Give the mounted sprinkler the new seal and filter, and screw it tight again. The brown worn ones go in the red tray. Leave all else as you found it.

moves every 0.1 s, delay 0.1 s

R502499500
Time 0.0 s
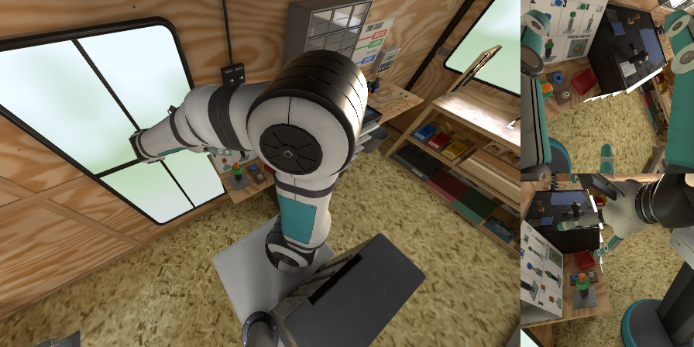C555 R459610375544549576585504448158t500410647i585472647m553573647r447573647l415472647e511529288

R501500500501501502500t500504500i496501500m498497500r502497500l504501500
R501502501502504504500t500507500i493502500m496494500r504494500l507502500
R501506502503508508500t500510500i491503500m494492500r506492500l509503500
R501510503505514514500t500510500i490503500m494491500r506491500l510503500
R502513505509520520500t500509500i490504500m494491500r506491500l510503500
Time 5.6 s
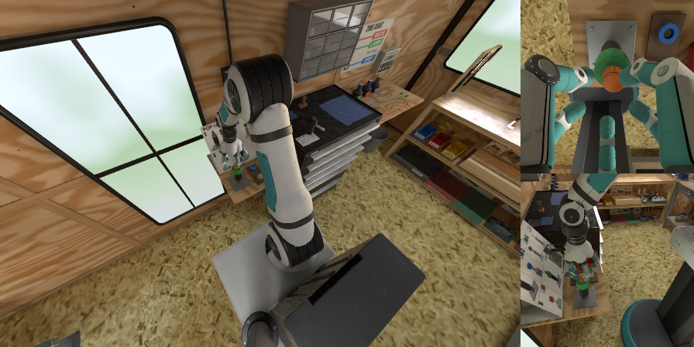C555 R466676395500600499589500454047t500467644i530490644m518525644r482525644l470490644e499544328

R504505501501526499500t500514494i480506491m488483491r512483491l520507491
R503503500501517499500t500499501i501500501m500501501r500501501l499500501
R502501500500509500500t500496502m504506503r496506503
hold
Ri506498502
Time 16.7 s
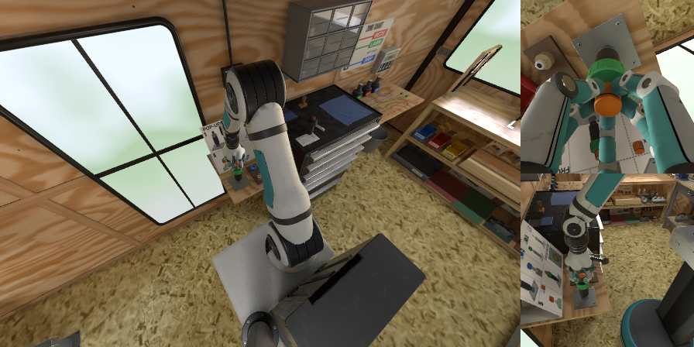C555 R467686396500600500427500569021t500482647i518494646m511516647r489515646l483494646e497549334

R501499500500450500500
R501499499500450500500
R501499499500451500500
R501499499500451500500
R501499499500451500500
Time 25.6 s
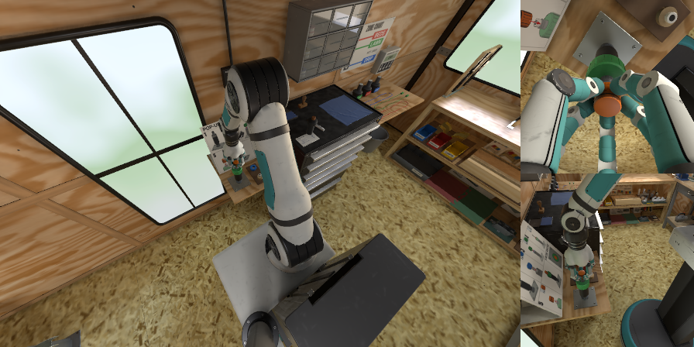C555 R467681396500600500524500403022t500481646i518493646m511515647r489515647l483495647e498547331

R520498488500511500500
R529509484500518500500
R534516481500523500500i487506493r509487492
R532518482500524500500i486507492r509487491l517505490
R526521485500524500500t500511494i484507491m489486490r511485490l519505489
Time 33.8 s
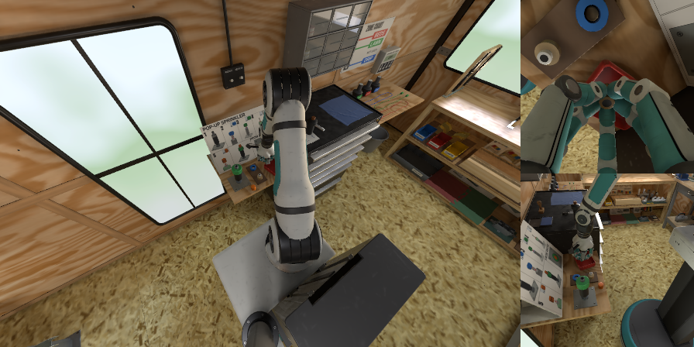C555 R509702419499599517589493545011t500487646i512496647m508511646r492511646l487496646e515558349

R513513506502514502500
R506506502501507501500t500510494i484505490m492488491r510488491l514505491
R502501499t500508495i486504492m494490493r508490493l511504493
hold
Rt500508496
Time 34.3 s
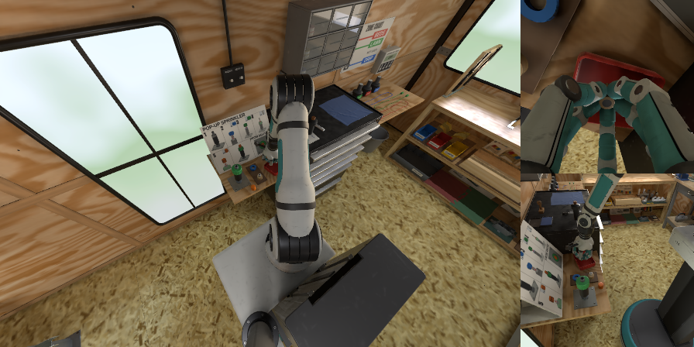C555 R516709422499598519598497521012t500486646i512496647m508511646r492512647l486496646e518563353

hold
hold
R499499499
hold
hold
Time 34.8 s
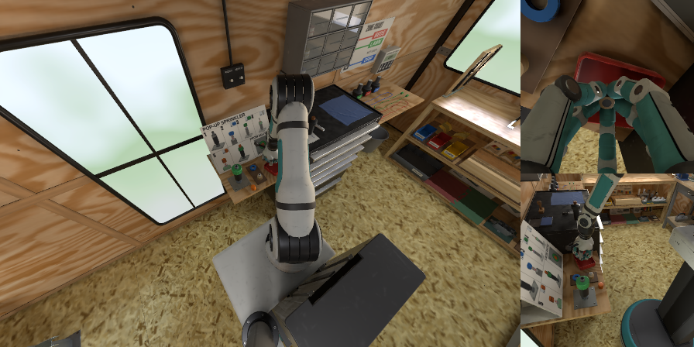C555 R515709422499598519598496521012t500486646i512496647m508511646r492511647l486496646e518563353

hold
R500507499
R500514499
R500516499
R500514498
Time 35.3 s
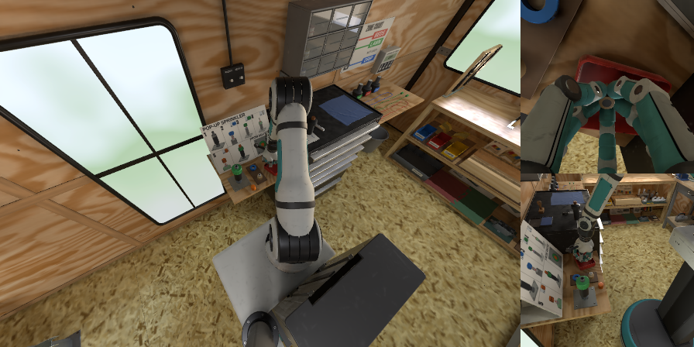C555 R515713422500598519598496521012t500486646i512496647m508511646r492511647l486496646e518565355

R500510498
R500507499501499500500
hold
R500500499
hold
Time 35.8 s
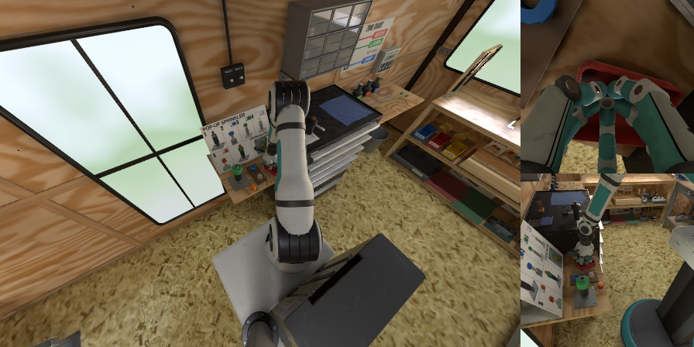C555 R515718422499598520598496522012t500486646i512496647m508511646r492511647l486496646e518569357

hold
R500499499500501500500t500505498i493503496m497495497r504495497l506502497
Rt500501500i499500500m500499500r500499500l501500500
R500499499500501501500t500499500i501500500m500501500r500501500l499500500
Rr500501500
Rt500499499i501500499m500500499r500501499l499500499
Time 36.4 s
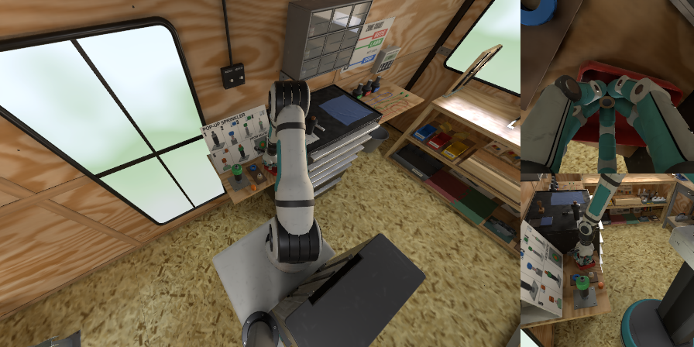C555 R515718422499598520598497520015t500485647i514495648m509512647r491513647l485495647e518569357

R501496499t500499499m501501499r499501499
R501487499t500495499i505498499m503504499r497504499l495498499
R500478499t500491500i511496499m506507500r494507500l492497500
R498476498500501500500t500489501i512496500m507509501r493509501l489496501
R496476497499503500500t500488501i512496500m507510501r493509500l488496501
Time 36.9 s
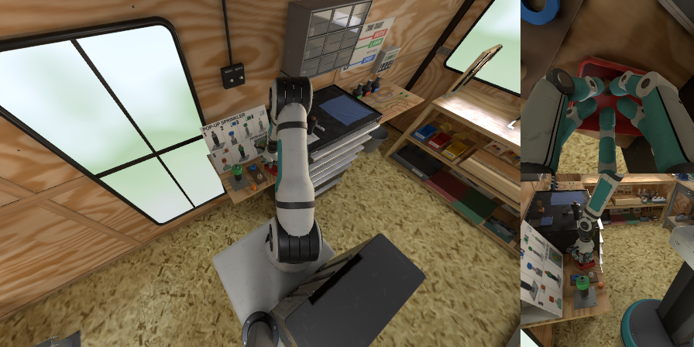C555 R515711422499598520598497520027t500478646i520493646m512517646r487517646l480493645e518565355

R487476493498508501500t500488501i511497501m507510501r493509501l488496501
R478475488497513502500t500488500i511497500m507510500r493510500l488496500
R470473483497519503500t500489500i512496500m507510500r493510500l488496500
R465472480496524504500t500492500i509497500m506508500r495508500
R463473479495526504500
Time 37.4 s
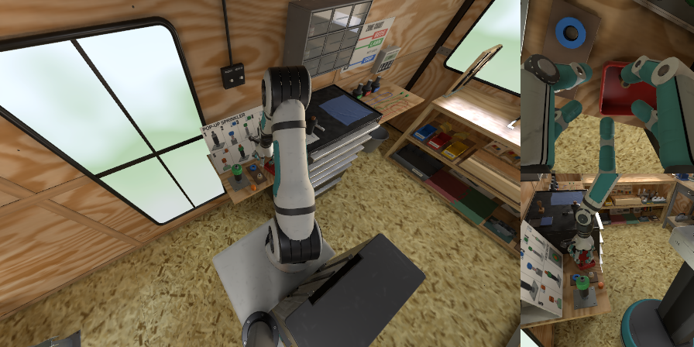C555 R506699417500599517600500500058t500462647i535489646m521529647r478530647l464488646e513556346

R462474479494528503500
R461475479494529503500
R461476479495528503500
R461478478495527502500
R461482478495526501500
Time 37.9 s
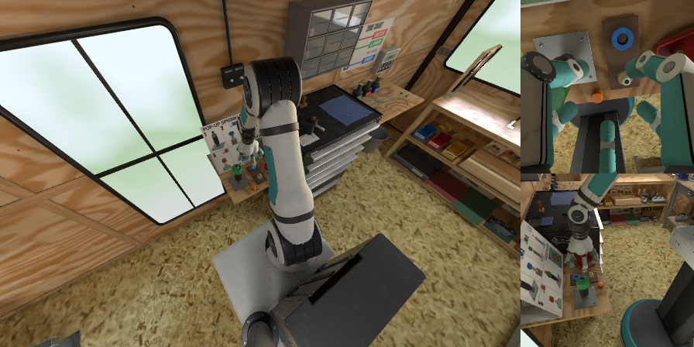C555 R482684404500600507584504445069t500458647i540487647m525535647r476534647l459487646e505548335

R465491481496521501500
R471501484497515501500
R483513489497510501500
R493522495498507501500
R499524499
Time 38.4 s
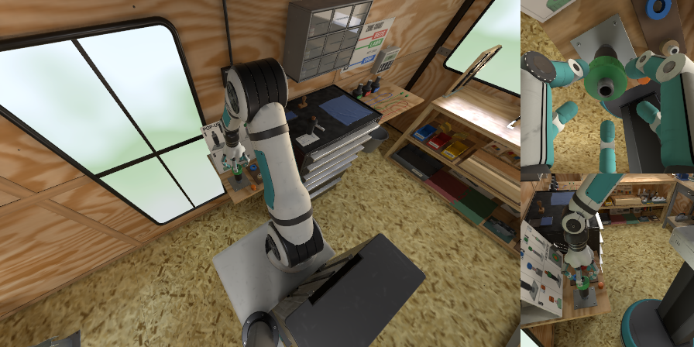C555 R467685396500600500563500422069t500458647i540487647m525535647r475534647l459487646e498547332

R500521499
R501516499
R501512499
R501506500
hold
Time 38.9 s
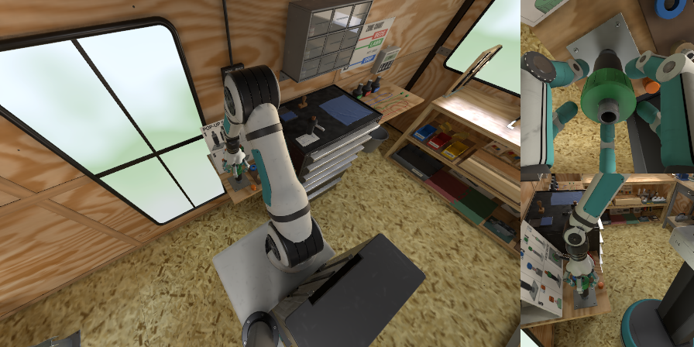C555 R467694396500600500561500421069t500458647i540487647m525535647r475534647l459487646e495553338

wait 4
R502499500
hold
hold
hold
Rt500504500i497501500m498497500r502497500l503501500
Rt500506500i495502500m497496500r503495500l504501500
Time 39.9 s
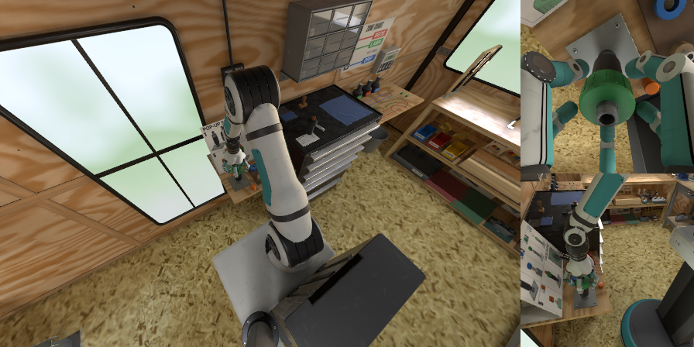C555 R467695396500600500561500421069t500458647i540487647m525535647r476534647l459487646e495553338

Rm497496500l504501500
Rt500506500i495501500m497496500r503495500l504501500
Rt500506500i495501500m497496500r503496500l504502500
Rt500506500i495501500m497496500r503496500l504502500
Rt500501500i495502500m497496500r501498500l504502500
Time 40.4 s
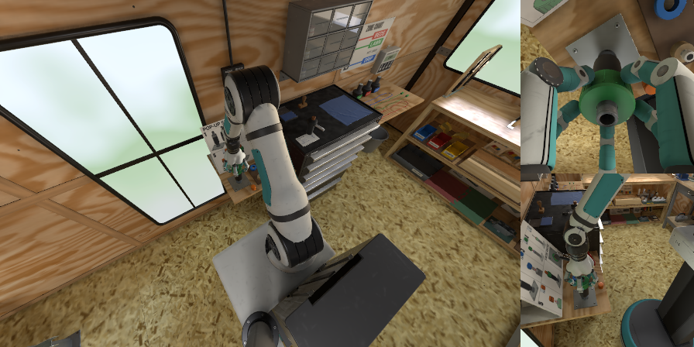C555 R467695396500600500561500421054t500466647i533489647m521529647r479528647l465489646e495553338

Ri500501500m497496500r500499499l504501500
Rm500499499l504501500
Rt500507497i493502497m496494497r505494497l505501498
Rt500517493i479507491m488483491r513482491l518506492
Rt500525488i468510483m480473483r520473483l529510484
R501499500500496500500t500527486i465511479m478471479r522470479l533511480
